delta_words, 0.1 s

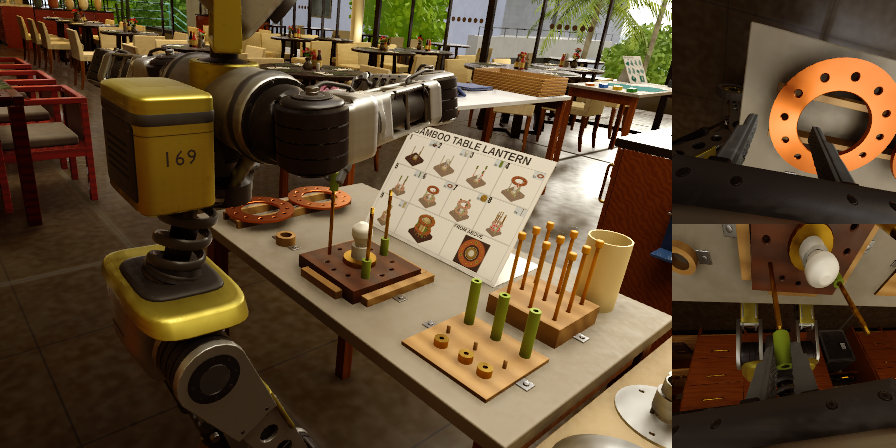R 20 325 1046, -31 81 -50, 85 0 -52, 17. L -227 465 1262, 0 100 0, 78 0 63, 60. Base. Camera 1297, 3 38 92, 100 -7 0

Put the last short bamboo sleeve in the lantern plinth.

R right 1 down 22 tipaway 0 close 17 L right 0 B500500500
